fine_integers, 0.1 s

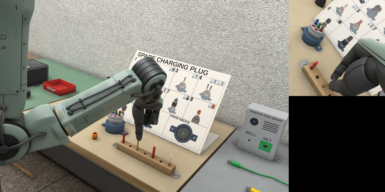R 413 -124 86, 0 0 -100, 97 26 0, 0, tips 20 45 149, 23 65 151, 8 54 79, -13 50 70. Camera -284 -412 504, 86 36 -36, 42 -90 12
41344,-12405,8618,19118,24866,-36,0,1956,4537,14906,2281,6499,15071,818,5375,7870,-1347,5032,7001

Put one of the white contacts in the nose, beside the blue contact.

41955,-11719,12011,19126,24895,-38,0,2062,5358,14682,2392,5666,14791,819,5391,7723,-1344,5084,6880
